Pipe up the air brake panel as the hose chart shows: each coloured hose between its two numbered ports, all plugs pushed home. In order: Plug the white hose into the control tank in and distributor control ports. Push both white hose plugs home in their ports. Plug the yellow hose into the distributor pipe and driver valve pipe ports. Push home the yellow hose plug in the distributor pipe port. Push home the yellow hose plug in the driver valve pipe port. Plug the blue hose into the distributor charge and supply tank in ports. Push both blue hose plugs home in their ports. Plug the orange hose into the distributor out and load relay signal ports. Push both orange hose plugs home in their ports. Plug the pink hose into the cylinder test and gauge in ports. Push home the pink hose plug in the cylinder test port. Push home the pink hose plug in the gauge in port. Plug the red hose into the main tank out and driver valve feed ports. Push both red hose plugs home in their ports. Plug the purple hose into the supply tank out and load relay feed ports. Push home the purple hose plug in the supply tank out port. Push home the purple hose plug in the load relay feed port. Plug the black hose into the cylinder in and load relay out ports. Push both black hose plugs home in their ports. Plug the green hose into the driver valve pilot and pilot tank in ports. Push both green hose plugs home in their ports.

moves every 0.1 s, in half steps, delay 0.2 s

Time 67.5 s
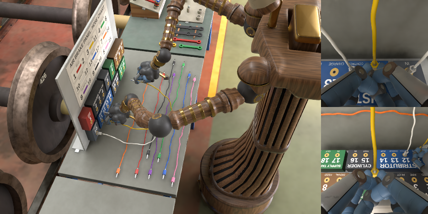C550 R453866612444582512428460444000t500528634i471502601m504516674r485496674e528759688 L407907566446583512542539418000t500472634i471498601m504485674r484504675e490799476

L488498502e494500518
L486496503e491498524
L485496505
L482496504
L486498501
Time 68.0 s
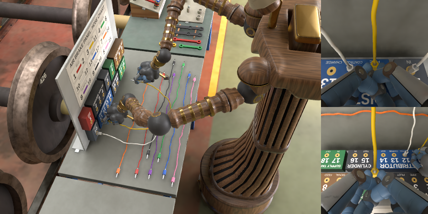C550 R453866612444582512428460444000t500528635i471502601m504516674r485496674e528759688 L404907566446583512542539418000t500472635i471498601m504486673r485505674e489798479

L492496500
L494494499
L494494501
L497496503
L497500505
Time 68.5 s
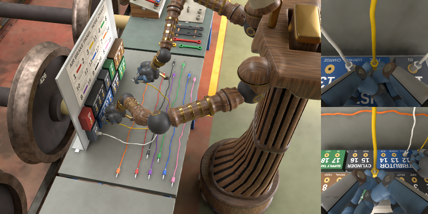C550 R453866612444582512428460444000t500528634i471502601m504516674r485496674e528759688 L401907567446584512542539418000t500472634i471498601m506487672r487507673e489798480

L497500503
R502500502 L498500500
L498500498500500502500
L500498500501500504500
L506498499
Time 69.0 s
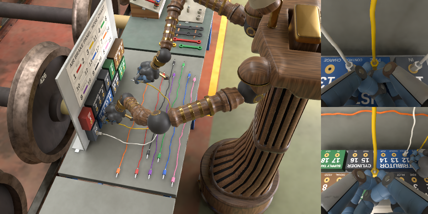C550 R453866612444582512428460443000t500528634i471502601m504516674r485496674e527759688 L401907567446583512542539418000t500472634i471498601m506487672r487507673e489798481

L508498498501498504500
hold
hold
L504496501
hold
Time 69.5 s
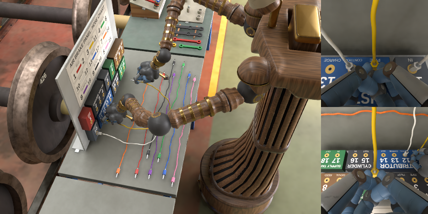C550 R453867612444582512428460444000t500528635i471502601m504516674r485496674e528759689 L402907567444582512541541418000t500472635i471498600m505486673r486506673e489800479

Lt500494488m500493500r493500500
Lm499493500r493498500
Lm498493500r493498500
Lm499493499r493498499
Lm498493503r493498503
Lm498497504r497497504
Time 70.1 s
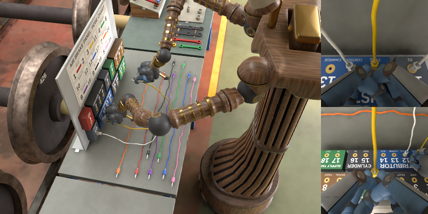C550 R453867612444582512428460444000t500528634i471502601m504516674r485496674e528759688 L402907567444582512541541418000t500472635i471498601m504480673r479504673e489800479

Lt500493486m498503502r502498502
Lm499503502r503498502
Lm499501502r501499502
Lm499499502
hold
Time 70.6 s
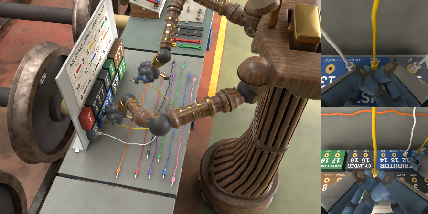C550 R453867612444582512428460444000t500528634i471502601m504516674r485496674e528759688 L402907567444582512541541418000t500473636i471499600m501477676r476501676e490800479

Lm500499501
hold
L506498499
L520500496
L535502493e504502489
L537502490
L529502492
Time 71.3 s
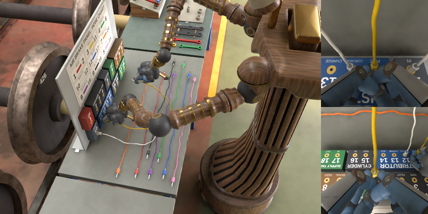C550 R453867612444582512428460444000t500528634i471502601m504516674r485496674e528759688 L405907566444582513541541419000t500472636i471498600m500475679r475500678e490800478

hold
L506498501
hold
L502498500
hold
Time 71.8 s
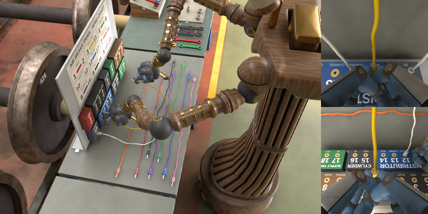C550 R453867612444582512428460444000t500528635i471502601m504516674r485496674e528759688 L410908565444582513541541418000t500472634i471498601m500475679r475500678e491800474

hold
Lm500507500r507500500
Lm500509499
Lm500510498r507500500
Lm500512495r507500499
Lm500512495r507500499
Lm500512494r507500499
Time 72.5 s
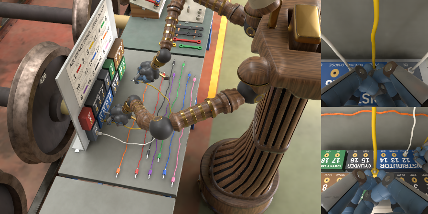C550 R453867612444582512428460444000t500528634i471502601m504516674r485496674e528759688 L410908565444582512541541418000t500472634i471498601m500482678r482500679e491800474

Lm499512494r507500499
Lm499513494r505500500
hold
hold
L497498503m499514492
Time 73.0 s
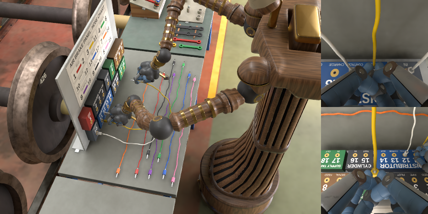C550 R453867612444582512428460444000t500528634i471502601m504516674r485496674e528759688 L409908565444582512541541419000t500472634i471498600m501485678r486500680e491800474

L489498504
L484498503
L482496504t500493487
L480494504t500493487m495512494r500495500
L478494503m493512494r498490501
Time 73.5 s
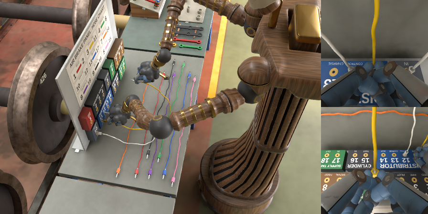C550 R453867612444582512428460444000t500528635i471502601m504516674r485496674e528759688 L408908565444582512541541419000t500473634i471498601m504487676r490503679e491800475

L478494501r495489503
L477494499t500492489r491489505e492496520
L476494501498498502500t500492488r486489507
L476494503t500493487r484489508
L477496505t500493487r484489507
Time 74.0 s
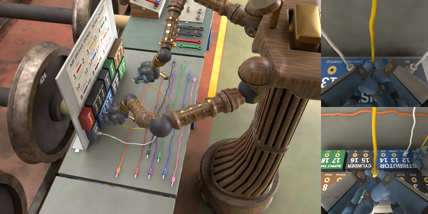C550 R453866612444582512428460444000t500528634i471502601m504516674r485496674e528759688 L405907566445582513541540418000t500473633i471498601m506490674r494507677e490799477

L483500506
L488500502
L489500498
L499502496
L509502496
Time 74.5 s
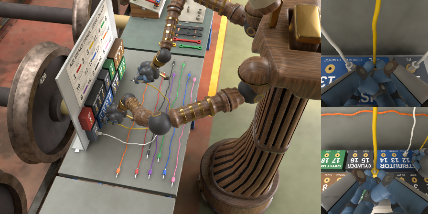C550 R453867612444582512428460443000t500528635i471502601m504516674r485496674e527759688 L403906566444582512542540419000t500474632i471499600m504490674r489507679e489799479

L509502496t500493486r503492499
L503500497500500500500r508489497
Lt500493487r511489495
Lt500493488r513489494
Lr515489492
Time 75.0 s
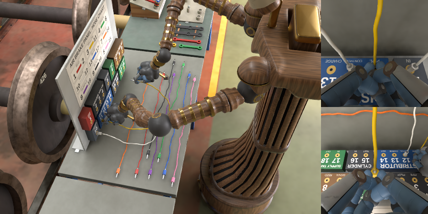C550 R453867612444582512428460444000t500528634i471502601m504516674r485496674e527759689 L404907566444582512542540419000t500473632i471498601m501488676r486503681e490799478

Lt500493489m500493501r493494501
Lm499493500r493495501
Lm498493500r493497501
Lt500494487m498493500r493499500
Lt500494488m498493500r493502501
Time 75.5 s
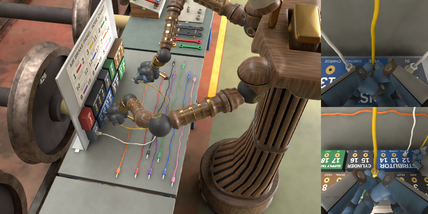C550 R453867612444582512428460443000t500528634i471502601m504516674r485496674e527759688 L404907566444582512542540419000t500473633i471498601m502484677r486500680e490799477

Lm498493500r493504500
Lt500494487m498493499r493504501
Lm498493499r497501501
Lt500493488m500492502r498499501
Lm500497503r499497499
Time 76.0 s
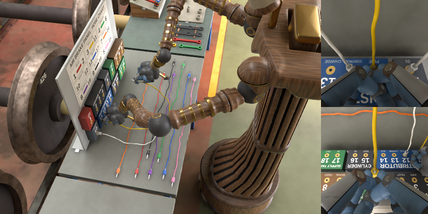C550 R453867612444582512428460444000t500528635i471502601m504516674r485496674e528759688 L404907566444582512542540419000t500472633i471498601m501476675r477503680e490799478

Lm500502502r498498499
Lm500504502r498498499
Lm500502502r498499499
L510490498
L525474495t500493486
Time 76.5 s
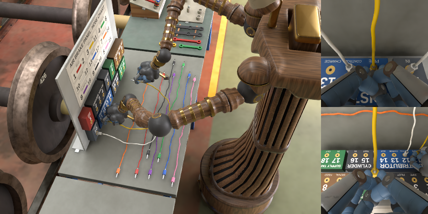C550 R453867612444582512428460444000t500528634i471502601m504516674r485496674e528759688 L404907566444582512542540419000t500472636i471498600m500473677r474501680e490799478

L545460488e506472472
L562450483t500494487e509464465
R498496488 L575448476e516462452
R485494468500498498500 L582452470t500494487e521468446
R472494445499498494500e471508451 L578458461e526470448
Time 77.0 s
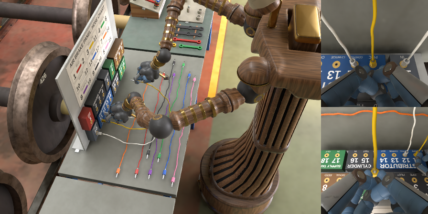C550 R453867612444582512428460443000t500528634i471502601m504516674r485496674e528759688 L413899563444582512542540419000t500472634i471498601m500473679r473500679e492793470

R461490422499500494500e461512431 L571458450t500493487e529466443
R457490411498500492500e459518421 L556460437e536464437
R456488409498500492500e463518420 L537462423e539460434
R451490412498500492500e464524418 L521464416e548456437
R446494418497500495500e468530417 L506466411e547456441
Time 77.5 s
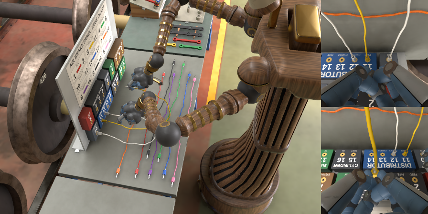C550 R444865595449585511426463443000t500528635i471502601m504516674r485496674e520761674 L432887550443582512542541419000t500473636i471498600m500473679r473500679e500783452

R437504434497500495500e473540422 L495470411e546456447
R424516453499498496500e476548427 L491472412e547458453
R423526475498498498500e481552439 L491472418e545460460
R432528496e488548455 L493476430e538466467
R447524509e491540469 L497482447e526474480
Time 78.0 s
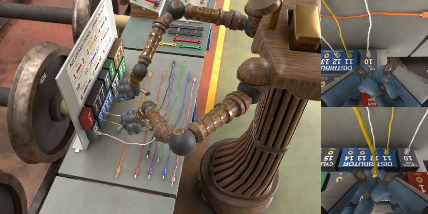C550 R427866574455589510424468444000t500528634i471502601m504516674r485496674e511769651 L433878525444582512542540419000t500472635i471498600m500473679r473500679e515771435

R466518511 L498486464
R482510510 L502490479
R495504507500500502500
R501498504 L502498500
hold
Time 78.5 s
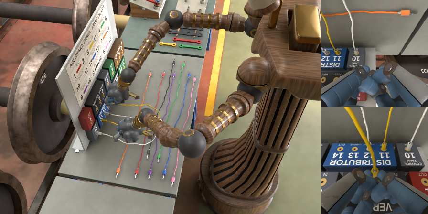C550 R413873574456589509424468444000t500528635i471502601m504516674r485496674e509777644 L432874512444582512542540419000t500472634i471498601m500473679r473500679e523764429

hold
R497498505501500504500
R491500506502498508500
R491500506502498508500
R493500508499500506500
